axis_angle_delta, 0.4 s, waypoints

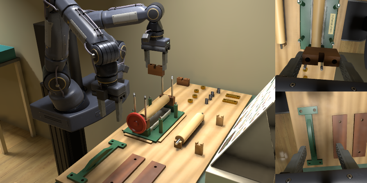R 420 -300 196, 0 0 -100, 100 0 0, 59. L 410 37 263, 0 1 -100, -100 1 0, 69. Base. Camera 995 -989 691, -50 76 -42, 84 54 -5

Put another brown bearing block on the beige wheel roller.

right position: -0.4 -9.5 -2.6; rotation: -0.81 0.59 0.06 0.5; gripper: 6.2
left position: 1.3 -12.5 -0.2; rotation: -0.94 -0.31 -0.14 0.4; gripper: 5.6
base: 0.0 0.0 0.0
